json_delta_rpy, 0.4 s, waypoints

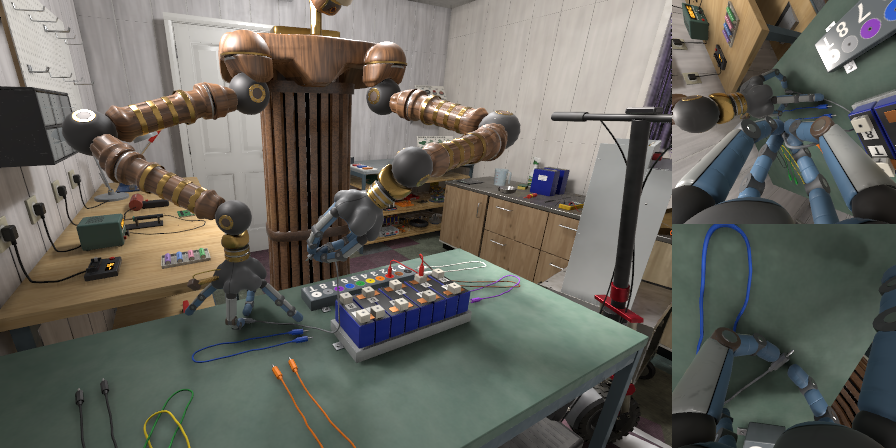R 473 -340 9, 0 0 -100, -91 42 0, 24, tips 0 -22 163, 146 0 157, 0 22 163, -146 0 158. L 561 -162 221, -35 -62 -71, -37 78 -50, 6, tips 0 13 179, 12 0 179, 0 -13 179, -15 0 178. Base. Camera 1236 -364 529, -89 32 -33, 34 94 1

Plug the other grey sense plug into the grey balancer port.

{"right": {"position": {"x": 0.9, "y": -0.1, "z": -9.7}, "rotation": {"roll": -0.1, "pitch": -0.2, "yaw": 0.0}, "thumb": {"thumb_x": 0.0, "thumb_y": -0.1, "thumb_z": 0.0}, "index": {"index_x": -0.3, "index_y": 0.0, "index_z": 0.4}, "middle": {"middle_x": -0.5, "middle_y": 0.3, "middle_z": 0.3}, "ring": {"ring_x": 0.1, "ring_y": 0.0, "ring_z": 0.2}}, "left": {"position": {"x": 0.0, "y": -0.1, "z": 0.0}, "grip": 0.00, "thumb": {"thumb_x": -2.0, "thumb_y": -16.0, "thumb_z": -9.0}, "index": {"index_x": -18.3, "index_y": 2.8, "index_z": -11.1}, "middle": {"middle_x": -3.0, "middle_y": 18.1, "middle_z": -11.1}, "ring": {"ring_x": 20.1, "ring_y": 0.9, "ring_z": -12.9}}, "base": {"forward": 0.1, "left": 0.0, "turn_left": 0.0}}
